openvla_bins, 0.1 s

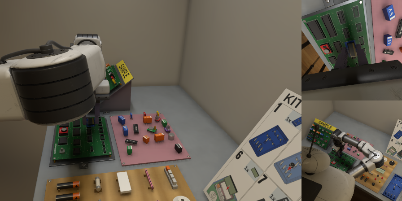R -183 58 770, -7 91 41, 97 -4 23, 25. Camera 1293, 7 -91 -41

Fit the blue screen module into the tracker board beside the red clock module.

109 125 135 128 127 127 0
